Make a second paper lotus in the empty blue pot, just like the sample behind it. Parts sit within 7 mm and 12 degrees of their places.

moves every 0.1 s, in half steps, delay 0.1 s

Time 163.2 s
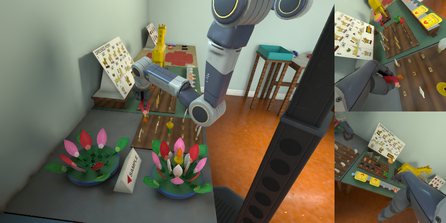C532 R597550529500600500405500532096t515488623i521606624m504606625r487607622l472604602e560481492 L477616441499598482500482402001t515461624i524444625m506446626r490459562l478461556e536575380

L456492401486568503500
L456492396486568503500
L455492395487568505500
L455500395489566506500
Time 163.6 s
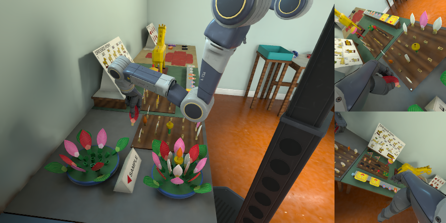C532 R597550529500600500405500532096t515488623i521606624m504606625r487607622l472604602e560481492 L468614421487596477458474413001t515461624i524444625m506446626r490459562l478461556e528573383

L455512397489562506500
L457528405489558506500
L461540419492552506500
L473544444494536506500
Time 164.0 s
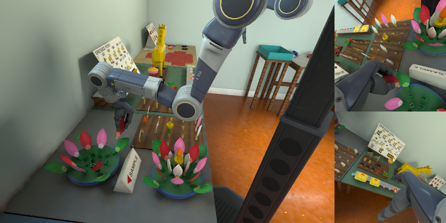C532 R597550528500600500405500532096t515488623i521606624m504606625r487607622l472604602e560481492 L457621399473594480425467443001t515461624i524444625m506446626r490459562l478461556e521572381

L486542469497520504500
L495530487499510503500
L500516496
L502506499
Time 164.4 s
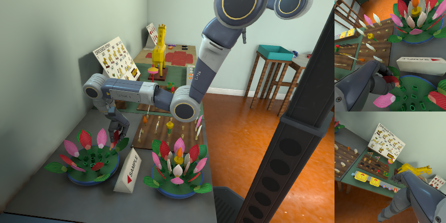C532 R597550529500600500405500532096t515488623i521606624m504606625r487607622l472604602e560481492 L455627397470594481422465448001t515461624i524444625m506446626r490459562l478461556e521572380

hold
hold
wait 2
L497502499495502498500
L495506498491506496500
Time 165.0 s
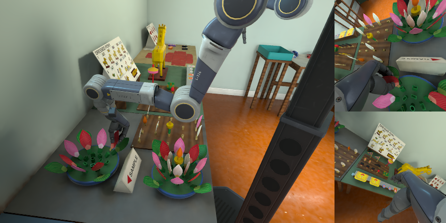C532 R597550528500600500405500532096t515488623i521606624m504606625r487607622l472604602e560481492 L455627397471594480422465449001t515461624i524444625m506446626r490459562l478461556e520572380

L494506497
L496508493
L497508495
L495508496
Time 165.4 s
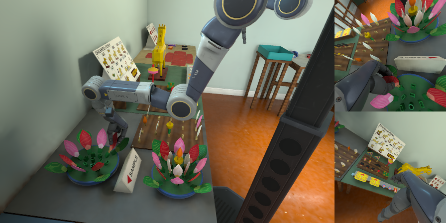C532 R597550529500600500405500532096t515488623i521606624m504606625r487607622l472604602e560481492 L454629396472593478420465451001t515461624i524444625m506446626r490459562l478461556e518571381

L494510494
L494510494
L495510496
L498510496
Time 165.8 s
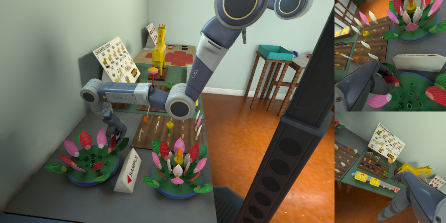C532 R597550529500600500405500532096t515488623i521606624m504606625r487607622l472604602e560481492 L452632395472593478420465451001t515461624i524444625m506446626r490459562l478461556e517570381

L501506497
hold
hold
Lt500498500i500501500m500501500
Lt500499500i500501500m500501500
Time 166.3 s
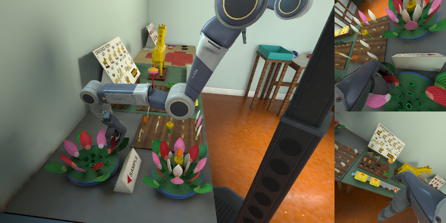C532 R597550529500600500405500532096t515488623i521606624m504606625r487607622l472604602e560481492 L452633395472593478420464451000t515461624i524444625m506446626r490459562l478461556e516570381

Lt500501500i500498500m500498500
Lt500503500i500497500m500497500
Lt500504500i500495500m500496500
Lt500508500i500492500m500492500r500500501l500500501
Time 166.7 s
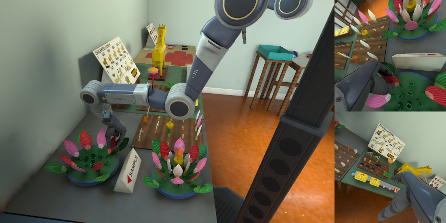C532 R597550529500600500405500532096t515488623i521606624m504606625r487607622l472604602e560481492 L452633395472593478420464451005t514463625i524442626m506443626r490459562l478461556e516570381

Li500495500r500500502l500500502
Lr500501503
Lr500500502l501500502
Lr500500502
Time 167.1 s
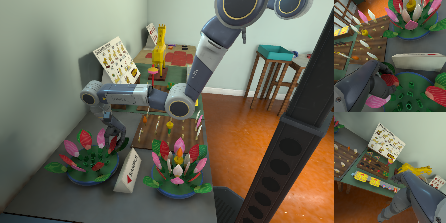C532 R597550529500600500405500532096t515488623i521606624m504606625r487607622l472604602e560481492 L452633395472593478420464451018t514470625i524436626m506436626r490460564l478461558e516570381

L502494499r500500501
L505488502
L512474505
L516460509
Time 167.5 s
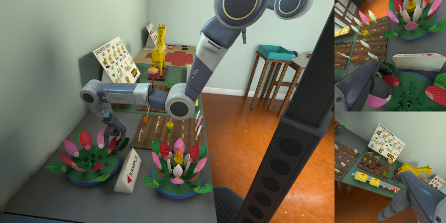C532 R597550528500600500405500532096t515488623i521606624m504606625r487607622l472604602e560481492 L453630395471593478420464451019t514470625i524436626m506436626r490459566l479461559e518571381

L521448514
L522442516
L524444524501492497500
L531452542503478496500
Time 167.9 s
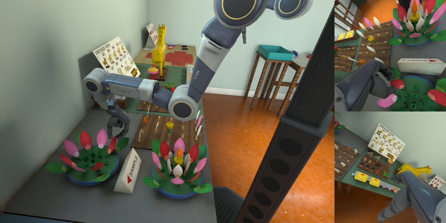C532 R597550528500600500405500532096t515488623i521606624m504606625r487607622l472604602e560481492 L457619399472593478421464451019t514470625i524436626m506436626r490459566l479461559e520572381

L541466564504464495500
L550484585506452494500
L554496598508444494500
L554500602508440494500
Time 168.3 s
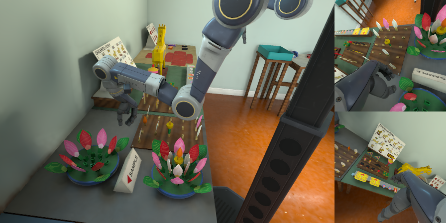C532 R597550529500600500405500532096t515488623i521606624m504606625r487607622l472604602e560481492 L467613414482595475438469428019t514470625i524436626m506436626r490459566l479461559e525573383

L553500603511440494500
L552500602512440496500
L552498602512438498500
L553500601515436499500
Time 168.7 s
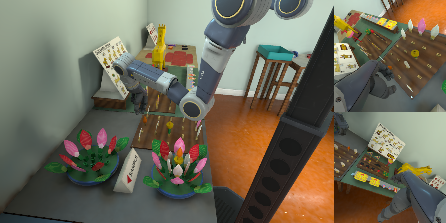C532 R597550529500600500405500532096t515488623i521606624m504606625r487607622l472604602e560481492 L479614437497597477475477406019t514470625i524436626m506436626r490459566l479461559e533574383

L554500598516434500500
L557500594515432503500
L558500584514432506500
L563500571515434508500
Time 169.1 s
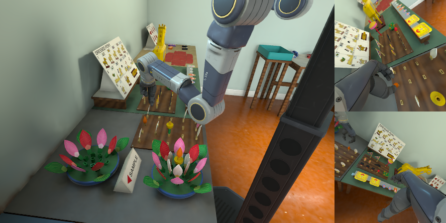C532 R597550529500600500405500532096t515488623i521606624m504606625r487607622l472604602e560481492 L492614459505599488524487404019t514470625i524436626m506436626r490459566l479461559e539575379

L566500556516434509500
L573502538516436509500
L580500523515436510500e517500489
L590500502514436513500
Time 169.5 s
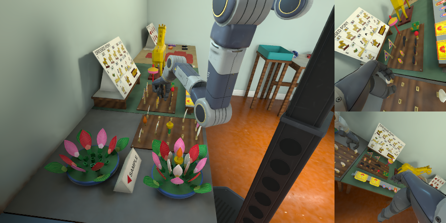C532 R597550529500600500405500532096t515488623i521606624m504606625r487607622l472604602e560481492 L509614471500600502571501430019t514470625i524436626m506436626r490459566l479461559e543576375

L598502484511438517500
L602502466509444518500
L605500451509450518500
L603502438507456517500
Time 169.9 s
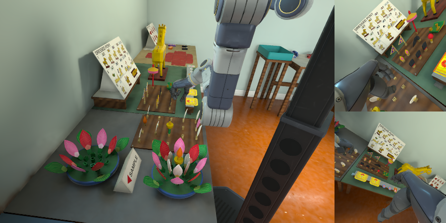C532 R598550529500600500405500532096t515488623i521606624m504606625r487607622l472604602e560481492 L531615465485599507593517466019t514470625i524436626m506436626r490459566l479461559e544575376

L598504432504464516500
L588514431501472515500
L572526439499478512500
L543542457498484505500
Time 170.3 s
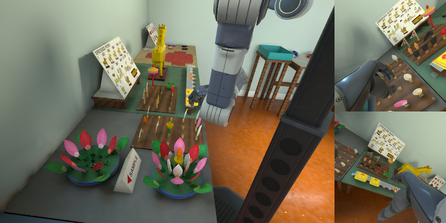C532 R598550529500600500405500532096t515488623i521606624m504606625r487607622l472604602e560481492 L549617451472596506595529487019t514470625i524436626m506436626r490459566l479461559e547575380

L516554475497492499500
L496560488497496495500
L486558496497498495500
L486550499497500495500
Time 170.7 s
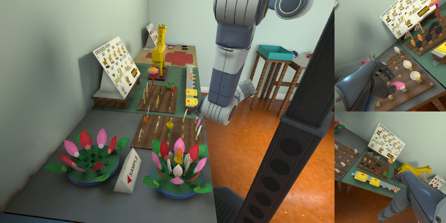C532 R598550529500600500405500532096t515488623i521606624m504606625r487607622l472604602e559481492 L550630449473596503596528491019t514470625i524436626m506436626r490459566l479461559e547575381

L488542499500500496500
L492528498501500497500
L496514497
hold
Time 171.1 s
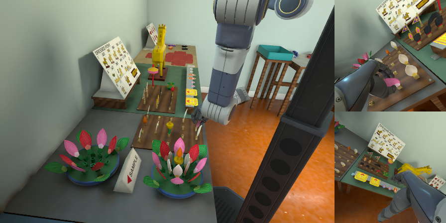C532 R598550529500600500405500532096t515488623i521606624m504606625r487607622l472604602e560481492 L548637449475597503596526491019t514470625i524436626m506436626r490459566l479461559e547575381

hold
hold
L499500498t501494500i500506500m500506500
hold
Lt500494500i500506500m500506500
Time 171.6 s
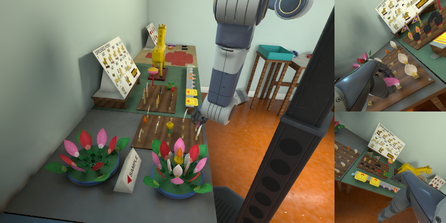C532 R598550529500600500405500532096t515488623i521606624m504606625r487607622l472604602e560481492 L548637449475597503596525491010t515466625i524441626m506440626r490459566l479461559e547575381

Lt500495500i500506500m500506500
Lt500495500i500506500m500506500
Lt500494499i500506499m500506499
Lt500496498i499503498m500502498
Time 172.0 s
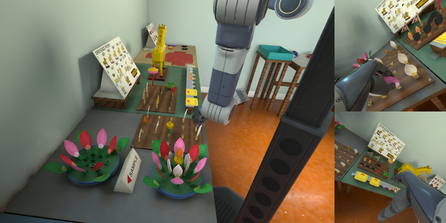C532 R598550529500600500405500532096t515488623i521606624m504606625r487607622l472604602e560481492 L548637449475597503596526491002t515462625i524446626m507446626r490459566l479461559e547575381

Li499501499r500500498l500500499
Ll500500498
Lr500500497
Ll500499498
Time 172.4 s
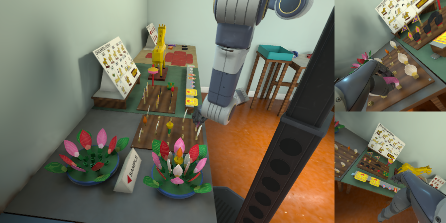C532 R598550529500600500405500532096t515488623i521606624m504606625r487607622l472604602e560481492 L548637449475597503596525491001t515462624i524446626m507445625r490459564l478461558e547575381

hold
L501498497
L501492497
L499482498
L496468497
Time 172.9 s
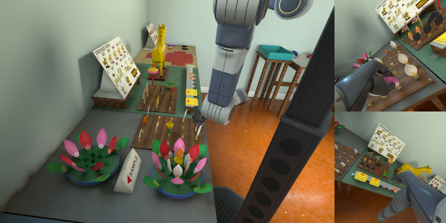C532 R598550529500600500405500532096t515488623i521606624m504606625r487607622l472604602e560481492 L548636449475597503596525491001t515462624i524446626m507445625r490459562l478460556e547575380

L492454498499498498500
L470442498500492496500
L444438496501484493500
L416442488501476488500
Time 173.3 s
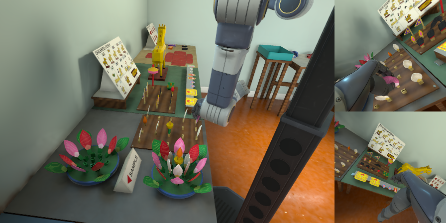C532 R598550529500600500405500532096t515488623i521606624m504606625r487607622l472604602e560481492 L544625449477597502597523495001t515462624i524446626m507446625r490459562l478460556e545575377

L397448480501468486500
L391452470501462486500
L394454459502458487500
L399462450505452488500
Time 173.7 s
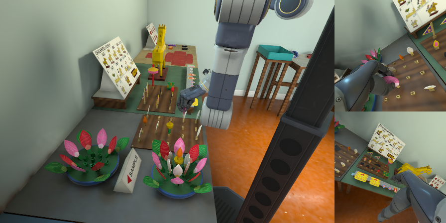C532 R597550529500600500405500532096t515488623i521606624m504606625r487607622l472604602e560481492 L522614444488599498597512520001t515462624i524446626m507446625r490459562l478460556e543576373

L400474440507448487500
L403486429507442487500
L410494423508436489500
L419498421510432490500
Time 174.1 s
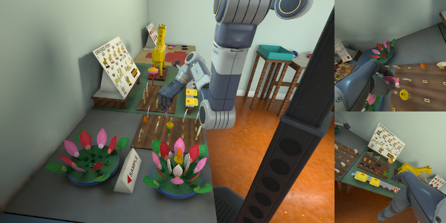C532 R598550529500600500405500532096t515488623i521606624m504606625r487607622l472604602e560481492 L500609430499600501581500558001t515462624i524446626m507446625r490459562l478460556e543576372

L430500419510430490500
L441498423511430492500
L449498430512430496500e502498533
L456498438510434497500e507496544
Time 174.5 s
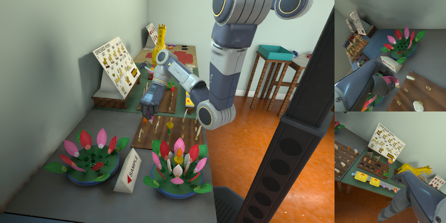C532 R597550529500600500405500532096t515488623i521606624m504606625r487607622l472604602e560481492 L484609412503599512533487594001t515462624i524446626m507446625r490459562l478460556e544575377

L465500446508440498500e507492551
L469500446509438500500e501490554
L469500446510432502500e492488557
L469500446510430502500e481486558
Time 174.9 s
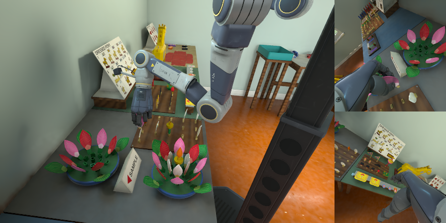C532 R597550529500600500405500532096t515488623i521606624m504606625r487607622l472604602e560481492 L477609402498598519492481598001t515462624i524446626m507446625r490459562l478460556e543573388

L468500449511430503500
L468500453509428504500
L469500455507428505500e459474560
L469506455506430508500e457462573
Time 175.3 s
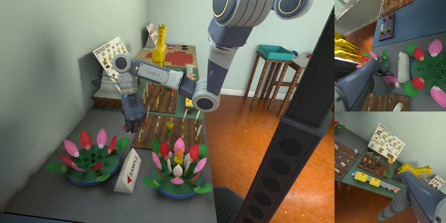C532 R597550529500600500405500532096t515488623i521606624m504606625r487607622l472604602e560481492 L469609392484596522442473577001t515462624i524446626m507446625r490459562l478460556e536569400

L470516457506430508500e450452576
L472536460504432507500e447458553
L471558463503436505500
L478564471503452505500
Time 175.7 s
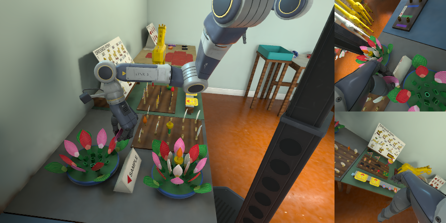C532 R597550529500600500405500532096t515488623i521606624m504606625r487607622l472604602e560481492 L462615383470594513413467537001t515462624i524446626m507446625r490459562l478460556e525561411

L488560482500470504500
L494544489499484503500
L500524496
L502508499
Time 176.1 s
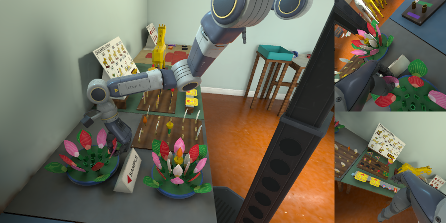C532 R597550528500600500405500532096t515488623i521606624m504606625r487607622l472604602e560481492 L459626379466594507408465518001t515462624i524446626m507446625r490459562l478460556e522561410

hold
hold
hold
L498502501495498503500
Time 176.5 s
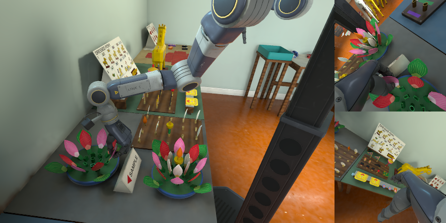C532 R597550529500600500405500532096t515488623i521606624m504606625r487607622l472604602e560481492 L459627379465594506408465518001t515462624i524446626m507446625r490459562l478460556e522561410

L497504504491496505500
L497504504494496501500
L496506500
L493508499
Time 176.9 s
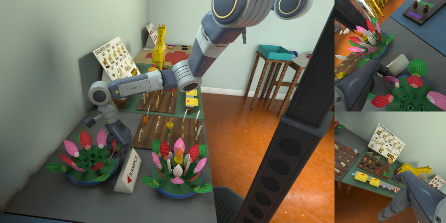C532 R597550529500600500405500532096t515488623i521606624m504606625r487607622l472604602e560481492 L457629379464593502408465517001t515462624i524446626m507446625r490459562l478460556e522561410

L493510499
L494510501
L496512500
L496512500
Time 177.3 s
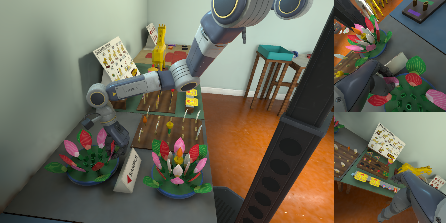C532 R597550529500600500405500532096t515488623i521606624m504606625r487607622l472604602e560481492 L456631380464593502408465517001t515462624i524446626m507446625r490459562l478460556e520561410

L497510499
hold
hold
hold
Lt501498500m500501500
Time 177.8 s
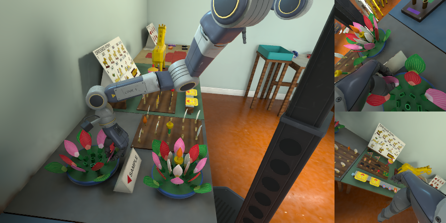C532 R597550529500600500405500532096t515488623i521606624m504606625r487607622l472604602e560481492 L455632380464593502408464517001t515462624i524446626m507446625r490459562l478460556e519561409

Lt500501500i500501500m500501500
Lt500501500i500498500m500498500
Lt500503500i500497500m500497500
Lt500504500i500495500m500495500
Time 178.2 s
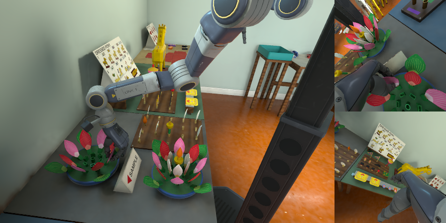C532 R597550529500600500405500532096t515488623i521606624m504606625r487607622l472604602e560481492 L455632380464593502408464517006t515464624i524444626m507443625r490459562l478460556e519561409

Lt500507500i500491500m500492500r500500501l500500501
Lt500505500i500493500r500500502
Ll501501502
Li500499500r500500502l501501502
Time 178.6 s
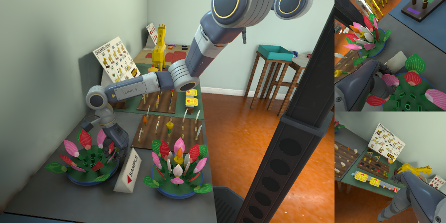C532 R597550529500600500405500532096t515488623i521606624m504606625r487607622l472604602e560481492 L455632380464593502408464517018t515470624i524436626m507436625r490459564l478460558e519561409

hold
L502496499r500500501
L505488497r500500501l500500501
L512474496
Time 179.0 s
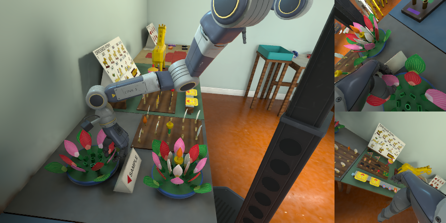C532 R597550529500600500405500532096t515488623i521606624m504606625r487607622l472604602e560481492 L456630380464593502408464517019t515470624i524436626m507436625r490460566l479461559e520561409

L519460497
L522448495
L522442495e517492516
L520444499500510500500e511484526
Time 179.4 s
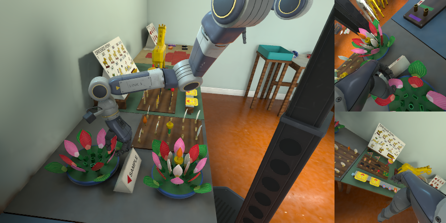C532 R597550529500600500405500532096t515488623i521606624m504606625r487607622l472604602e560481492 L460619379464593503408464518019t515470624i524436626m507436625r490460566l478461560e524560412

L516450505499524498500e510486524
L513464511497540495500
L508482516496556493500
L506494520496566493500
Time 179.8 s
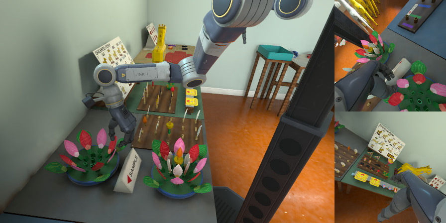C532 R597550529500600500405500532096t515488623i521606624m504606625r487607622l472604602e560481492 L463613382470595512419468549019t515470624i524436626m507436625r490460566l478461560e529560414

L505498522495568491500
L501500524494568492500
L500500525493568495500
L497498529493568495500
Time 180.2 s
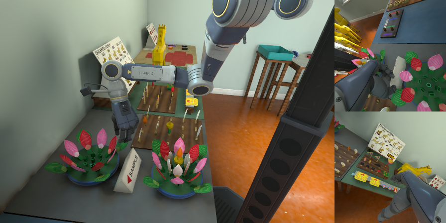C532 R597550529500600500405500532096t515488623i521606624m504606625r487607622l472604602e560481492 L464613388482597519448474582019t515470624i524436626m507436625r490460566l478461560e536565408

L495496532491568496500
L495498537491568496500
L493498542490568498500
L491498548489568501500
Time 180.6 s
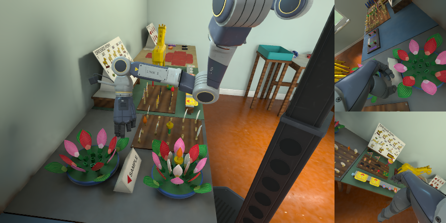C532 R597550529500600500405500532096t515488623i521606624m504606625r487607622l472604602e560481492 L462612397496599517503483599019t515470624i524436626m507436625r490460566l478461560e541569402

L492500554489568501500
L493504560488568502500
L494506569488568504500
L498508578489566506500
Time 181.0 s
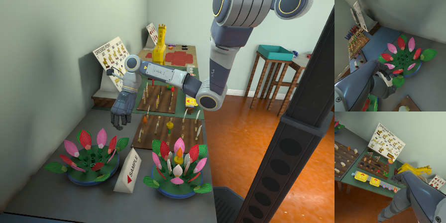C532 R597550529500600500405500532096t515488623i521606624m504606625r487607622l472604602e560481492 L461613410501600509547492588019t515470624i524436626m507436625r490460566l478461560e544571396

L505508586489566508500
L511508594490566510500
L518510602490566512500
L527510606491562514500
